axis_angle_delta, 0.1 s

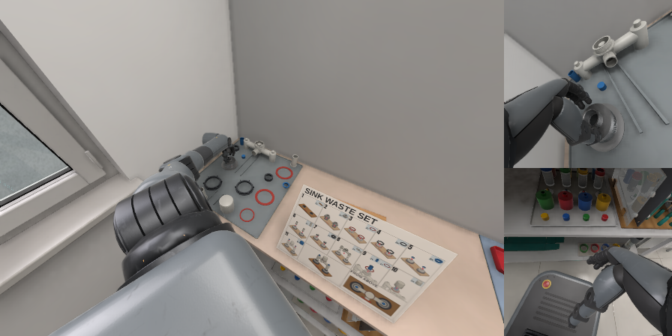R 190 -66 587, -37 37 -85, 90 -9 -43, 96, tips 17 -13 122, 29 106 123, 6 107 125, -18 107 121. L 429 760 883, 1 0 -100, -86 -51 -1, 55, tips 17 -11 124, 27 -82 125, 6 -82 125, -13 -40 66. Base. Head 54 46. Camera 97 66 1569, 41 56 -72, 81 -59 0

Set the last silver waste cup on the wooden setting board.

right position: 0.0 0.0 0.0; thumb: 0.0 0.0 0.0; index: 0.0 0.0 0.0; middle: 0.0 0.0 0.0; ring: 0.0 0.0 0.0
left position: 0.1 0.0 -0.7; rotation: 0.88 0.47 -0.08 0.1; gripper: 5.5; thumb: 0.0 0.0 0.0; index: 0.0 0.0 0.0; middle: 0.0 0.0 0.0; ring: 0.0 0.0 0.0
head: -0.1 0.0
